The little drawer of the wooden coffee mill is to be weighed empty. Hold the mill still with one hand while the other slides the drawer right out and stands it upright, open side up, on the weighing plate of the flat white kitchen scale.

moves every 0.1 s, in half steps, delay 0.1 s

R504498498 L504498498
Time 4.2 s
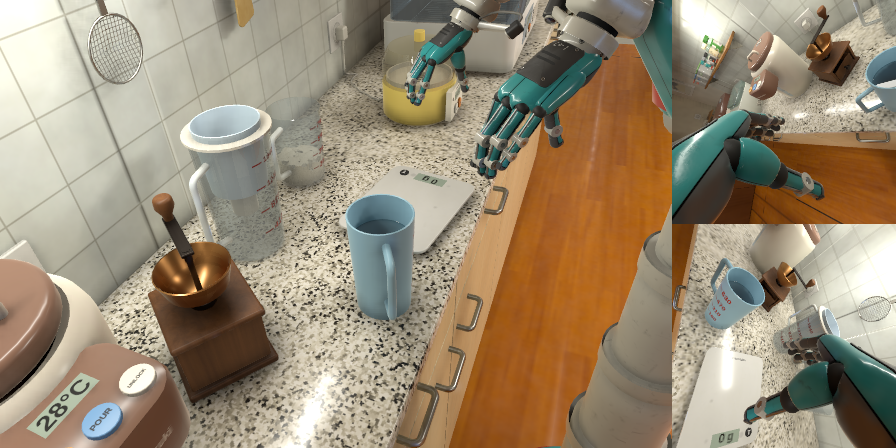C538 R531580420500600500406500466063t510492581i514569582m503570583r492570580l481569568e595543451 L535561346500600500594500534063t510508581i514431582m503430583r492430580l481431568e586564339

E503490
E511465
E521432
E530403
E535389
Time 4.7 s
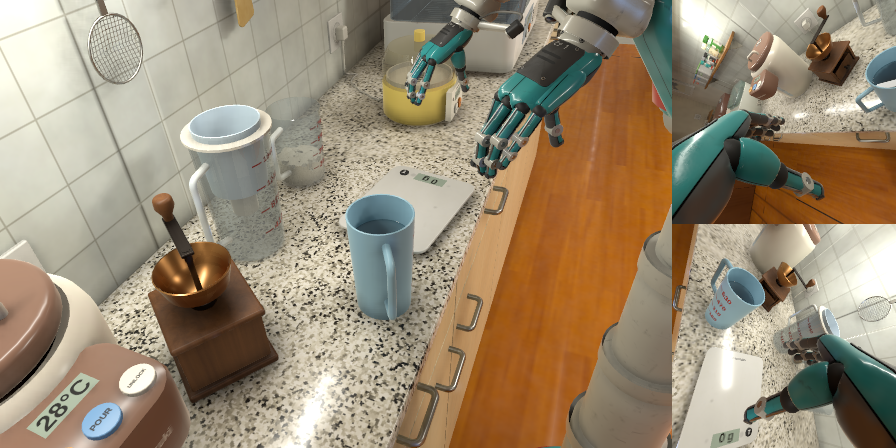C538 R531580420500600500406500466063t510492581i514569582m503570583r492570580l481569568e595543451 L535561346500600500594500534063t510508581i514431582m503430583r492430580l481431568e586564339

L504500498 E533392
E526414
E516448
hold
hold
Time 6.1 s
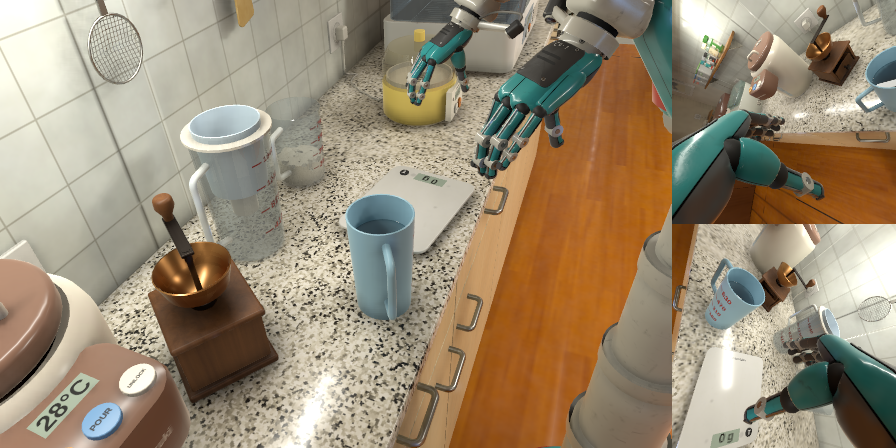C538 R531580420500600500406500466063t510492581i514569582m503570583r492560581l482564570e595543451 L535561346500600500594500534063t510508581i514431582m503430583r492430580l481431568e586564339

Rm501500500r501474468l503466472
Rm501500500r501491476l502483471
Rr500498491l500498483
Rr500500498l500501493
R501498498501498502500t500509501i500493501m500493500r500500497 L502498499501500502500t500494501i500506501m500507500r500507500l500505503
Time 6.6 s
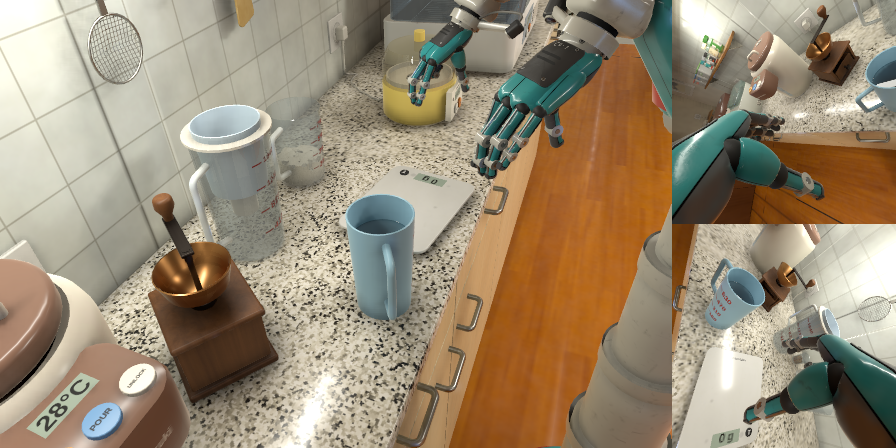C538 R531580420500600500406500466063t510492581i516569582m504570583r493526547l486525542e595543451 L535561346500600500594500534063t510508581i514431582m503430583r492430580l481431568e586564339

R493498491502492506500t500514501i500486501m500488500 L494498500498504507500t500488501i500512501m500512500r500512500l500509504
R483496484505486511500t500513500m500488500 L487500498495508512500t500487500i500513500m500512500r500512500l500510504e499500482
R472492475508476514500t500510500i500490500m500488500 L479500498495512518500t500490500i500510500m500512500r500512500l500510502e499502467
R463492467509470518500t500503500i500497500m500494500 L472500498492516523500t500496500i500503500m500505500r500505500l500507501e499500459
R457490460509464524500t501513498i499494499m500493499r500501499l500500499 L466500497491520527500t500495500i500504500m500505500r500505500l500505500e504502462
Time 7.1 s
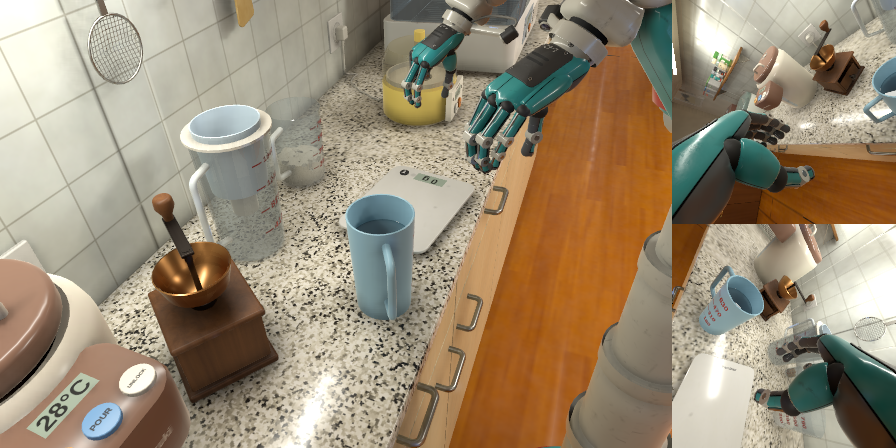C538 R526579416491600504412494453037t510508582i516554583m504555583r493526544l486526539e591543452 L530561346490599497596511527038t510494582i514445583m503445583r492445580l481444572e586564335

R452488456510458526500t500505500m500495500l501500500 L460500497490524532500t500492499m500501499e509504473
R450488456512456526500t501514498i499493499m500493499l500500499 L458500498489524534500t501480496i500510499m500504499e510504476
R450488456512458528500t502524491i499486497m500487496r500500498l500500498 L458500498488524537500t500494499i500504499
R450490456512458528500t499497500i501500500m500501500r500500501l500500501 L458500498488524537500t500505501i500499500m500501501
R452490457512458526500t499489502i501504501m500504501r500500501l500500501 L457502496489524534500
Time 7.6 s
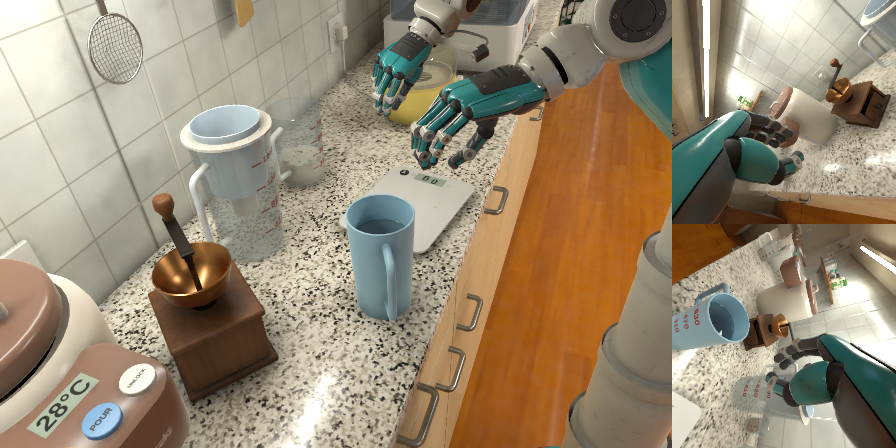C538 R511576405466594506440482422003t511529578i515542581m504542580r493527542l486526538e575540452 L517561346459591492591542503019t510480581i514453582m503450582r492448580l481448572e588564326

R451488460512458526500 L457502496489524534500
R451488458510458528500 L457500496490524536500t500502500
R451490458510458528500 L458500498488524537500
R450490456512456526500 L456502498488526537500
R450488456512456528500 L455502496488526537500
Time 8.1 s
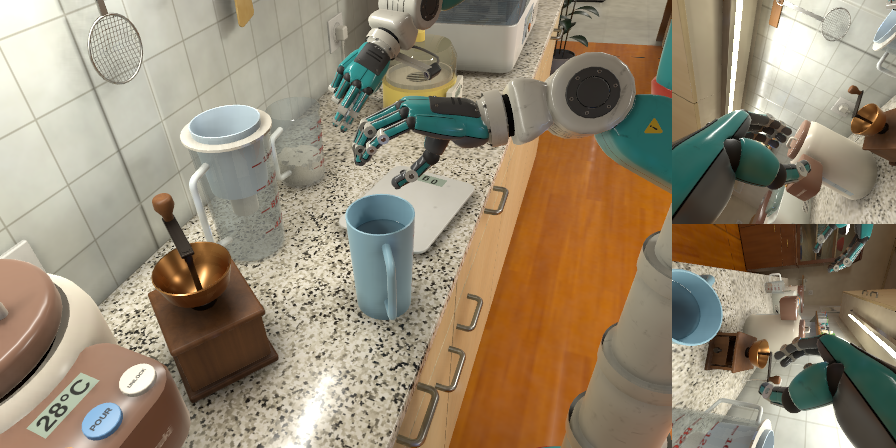C538 R496574394443582497479482404026t510513582i516549583m504549582r493527544l486526539e561539446 L504562345431572495571567479030t510489582i514449583m503449583r492448580l481448572e588563320

R450486456512458528500 L455500494489524534500
R451488458512458528500 L457500496489524534500
R453490459512458526500 L460500497491522534500
R458490464511462524500 L466500497492520529500
R466490470509468523500 L474500497492516523500
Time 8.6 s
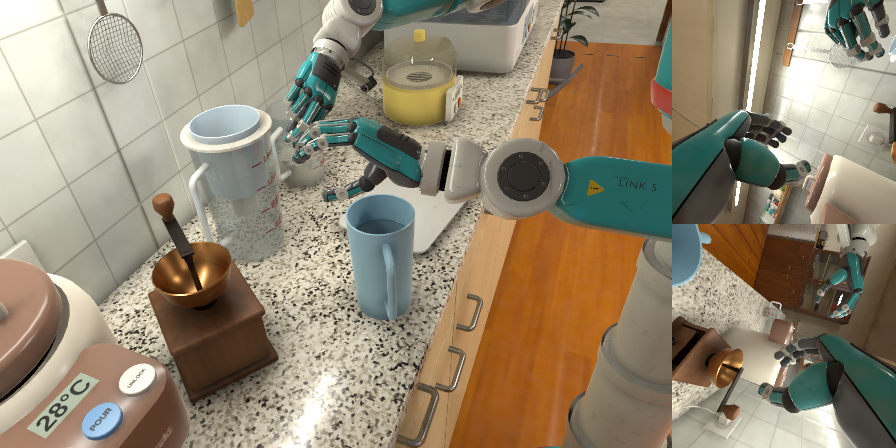C538 R481571383430568480520492402026t510513582i516549583m504549582r493527544l486526539e549544431 L490562344412547507540582459030t510489582i514449583m503449583r492448580l481448572e581559320

R476492476507476517500 L482498497494512516500
R487494483505484511500 L491498498497508511500
R495496491 L498498501498504507500
R503496497501498502500
hold
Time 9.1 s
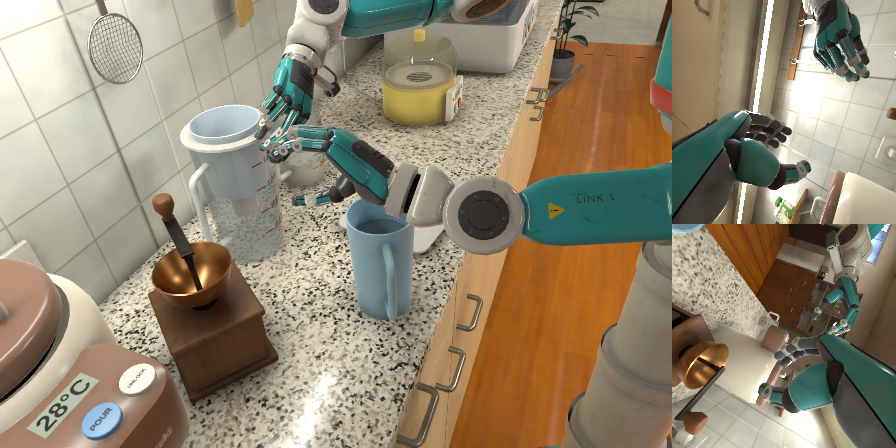C538 R475570378427562471537500407026t510513582i516549583m504549582r493527544l486526539e542543421 L486562344408537512527584453030t510489582i514449583m503449583r492448580l481448572e574554324

L508496498
hold
hold
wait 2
R508496500
R510494499
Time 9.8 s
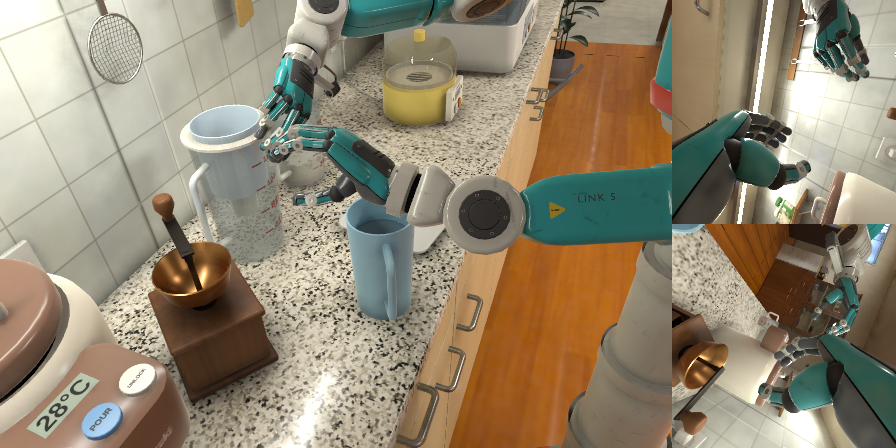C538 R475570378427561471537500407026t510513582i516549583m504549582r493527544l486526539e542543420 L486562344408537512527584453030t510489582i514449583m503449583r492448580l481448572e574554324

R510496499
hold
R506498498
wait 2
R506496498
Re496502495 Le494502502
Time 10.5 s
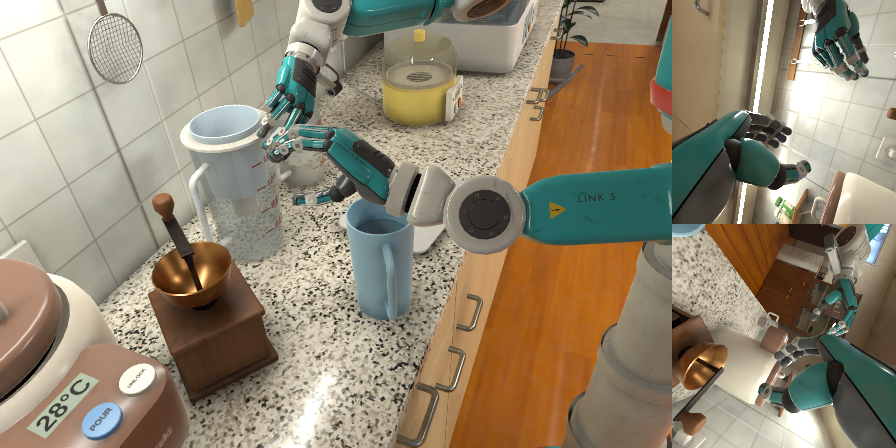C538 R475570378427562471537500407026t510513582i516549583m504549582r493527544l486526539e543543421 L486562344408537512527584453030t510489582i514449583m503449583r492448580l481448572e574554324

Re495508497 L506496498e495508497
Re496510499 Le496512493
Re494512500 Le495516491
R506496498e494514500 Le497520488
Re492518502 L506494498e494522487
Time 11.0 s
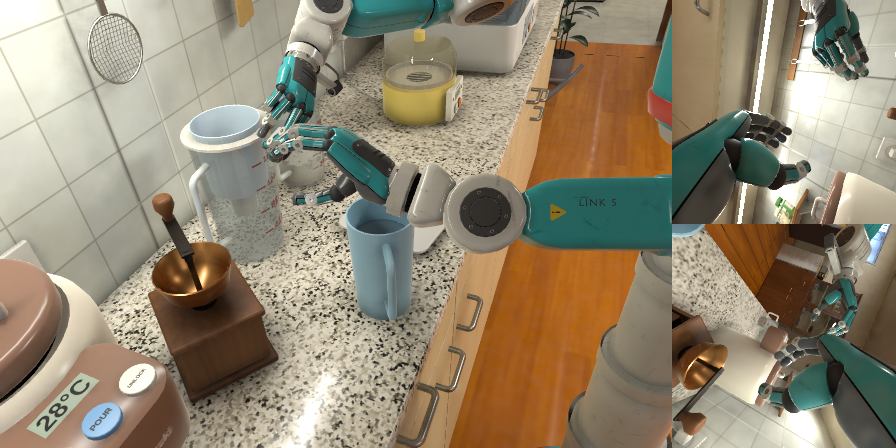C538 R475570378427562471537500407026t510513582i516549583m504549582r493527544l486526539e542545422 L486562344408537512527584453030t510489582i514449583m503449583r492448580l481448572e575557322

Re492520502 Le494522485
R504496499e492522500 Le491524484
Re490522501 Le491524484
Re490524501 Le489524482
R506496498e489526499 Le488522481
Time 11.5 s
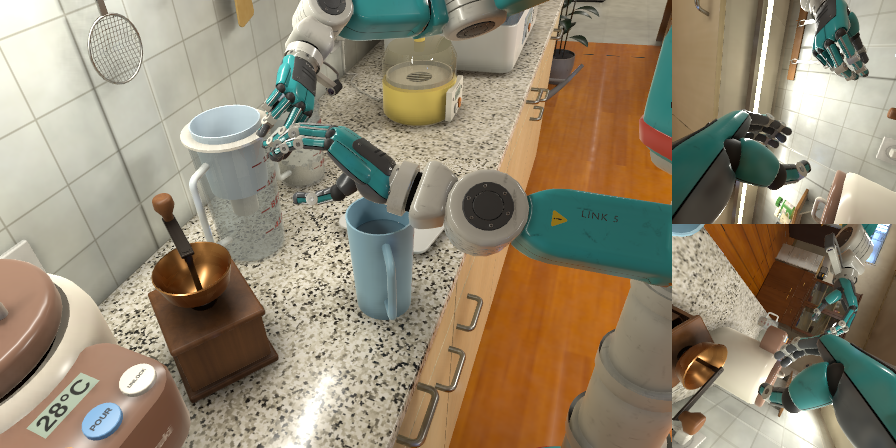C538 R475569378427562471537500407026t510513582i516549583m504549582r493527544l486526539e541551425 L486561344408537512527584453030t510489582i514449583m503449583r492448580l481448572e574565317

Re489526499 Le486520481
Re489524497 Le487518483
Re489522497 Le487516485
Re490522495 Le487516485
Re490524495 Le485514485
